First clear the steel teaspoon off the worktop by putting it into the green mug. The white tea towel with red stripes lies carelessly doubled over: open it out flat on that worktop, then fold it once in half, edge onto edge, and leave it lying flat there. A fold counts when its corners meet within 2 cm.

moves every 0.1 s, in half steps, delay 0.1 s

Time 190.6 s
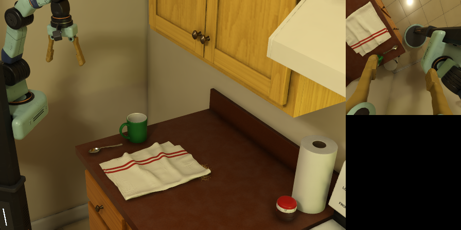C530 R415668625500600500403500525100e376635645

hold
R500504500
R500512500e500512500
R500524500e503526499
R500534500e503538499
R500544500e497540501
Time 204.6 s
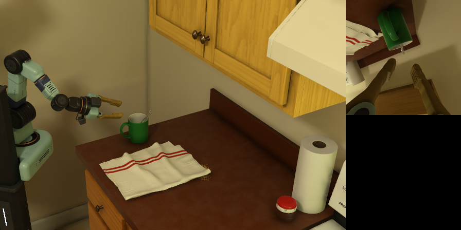C530 R455729656586533539488438577033e368678649

R493510496556520532504
R494510495555520534500
R494510495555522534505
R493510496553522533500
R493510496553522533500
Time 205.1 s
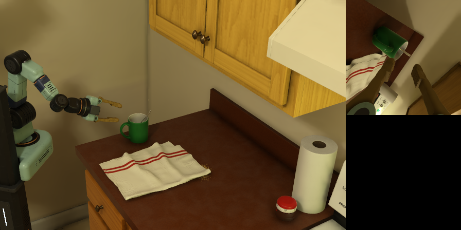C530 R453732655583539541524410536038e368678649

R494508495552524535500
R494510495552526535503
R493510496550526534500
R491510496549526536500
R492508494549528536500
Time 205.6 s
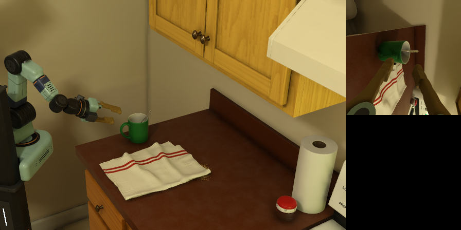C530 R451734654579544543555418484041e369678648

R494510495549530536500
R493510496549530536500
R493510496548530535504
R494510495548532535500
R494510495547534536505
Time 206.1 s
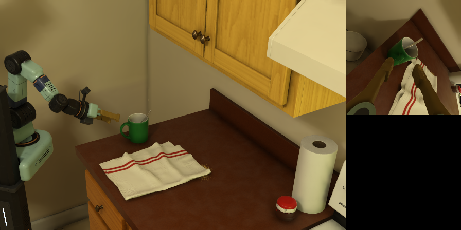C530 R449737653575551543565457437041e369678648

R494510495543532535500
R493514496540530531500
R495528497527522522500
R498538499514512512500
R500528500
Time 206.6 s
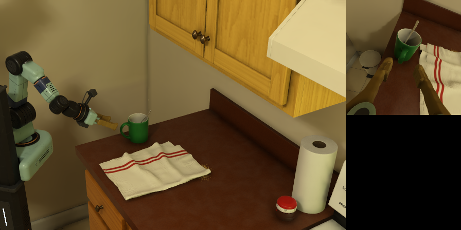C530 R448742651571556542552498415046e370678647

hold
hold
hold
R512508508500502500497
R523518516500506500496
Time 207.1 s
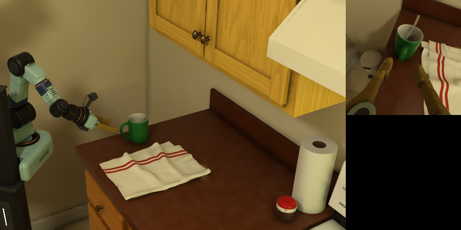C530 R448745652572556542551500414046e372679646

R529526519500508500500
R528526520500508500500
R524524519500506500500
R520520514500506500500
R512512508
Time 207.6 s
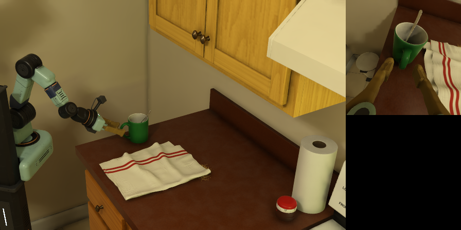C530 R455751657574556538545500411042e378680646

hold
hold
R500500500500500500460
R500500500500500500460
R500500500500500500460
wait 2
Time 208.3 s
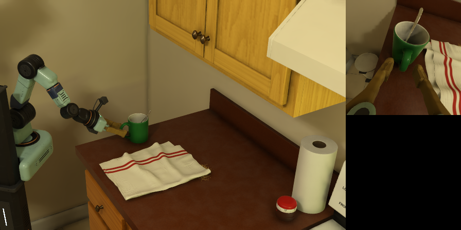C530 R456752657574556537544500410042e380681646

R500500500500500500472
hold
hold
hold
hold
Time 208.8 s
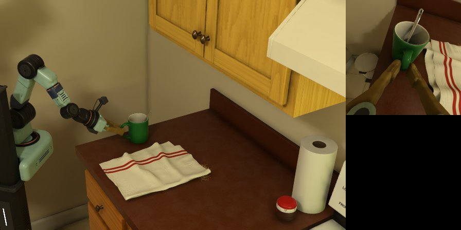C530 R456752657574556537544500410013e380681646

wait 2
R514496512
R529494523498500499500
R541494534
R548496539
R553496542
R557496544
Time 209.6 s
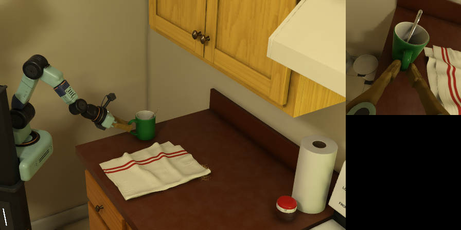C530 R464751664574556536544499410013e385682648

R557496546500502500500
R557498546
R557498546501502498500
R558496544
R557496546
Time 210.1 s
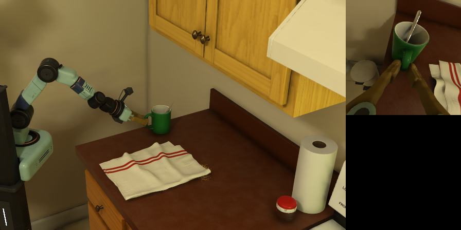C530 R479751676574557535543500410013e395688653

R557496546501502498500
R555496543
R551496536
R541498529
R530502521501500498531
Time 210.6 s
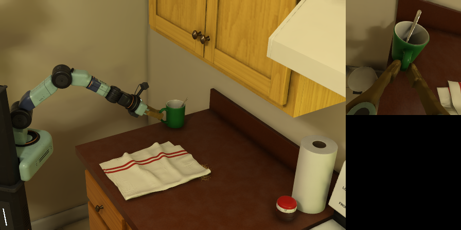C530 R494752688575557534542500409013e404697659

R517500511
R507500504
hold
hold
hold
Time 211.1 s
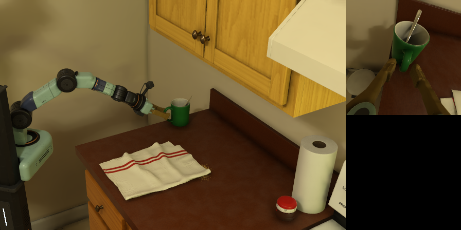C530 R498752691575556534542500409043e407701661

hold
hold
R481482493
R463462484
R454444480501502498500
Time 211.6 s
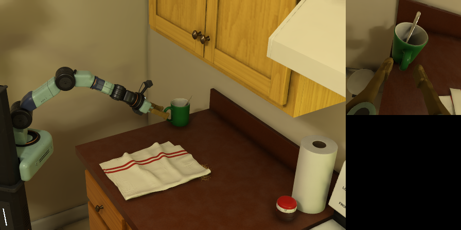C530 R495749690575556534542500409044e405699660

R457436479499500497504
R473442478490492497500
R488458474476484495508
R498484463462474490500
R499504453453466486505
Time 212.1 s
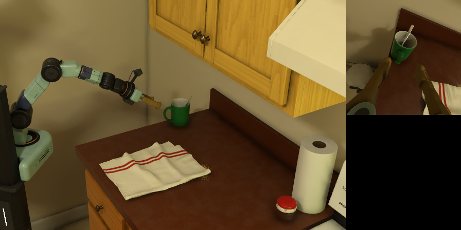C530 R488736684575557534549487414052e395689657

R496514449448462483500
R496514449447462485504
R496514449447462485500
R496516449447462485505
R496518449448460488500
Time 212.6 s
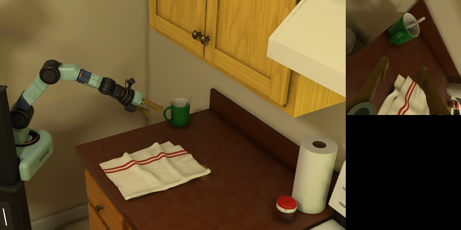C530 R487739670572562531568445452065e396689652

R496516449447460489504
R496516449447460489500
R496516449449458490505
R497516447449458490500
R497516447449458490504
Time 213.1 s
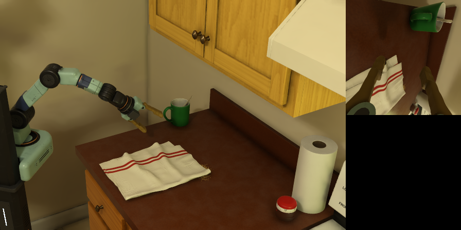C530 R486743656568569527569428511075e397690647

R496516449450458493500
R494516448451456496505
R495516446451456496500
R495516446451456496504
R495516446452454498500
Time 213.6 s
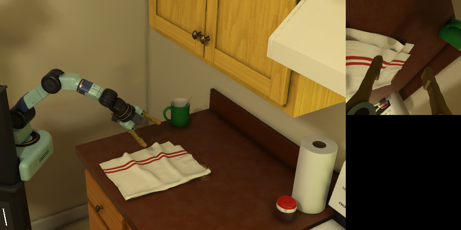C530 R485748642562576521547443567087e400693642

R497516447453452499505
R498516445455452500500
R495516446454452502505
R495516446456452503500
R497518447459454502500
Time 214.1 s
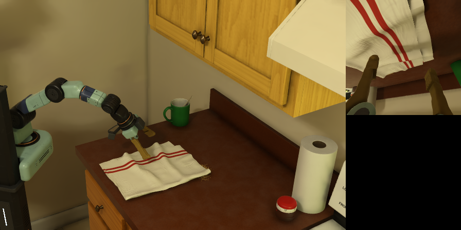C530 R484752627554583513508479597098e404699637

R501528458470464503500
R503538470479476503500
R508544484488488501500
R508540493
R505524498
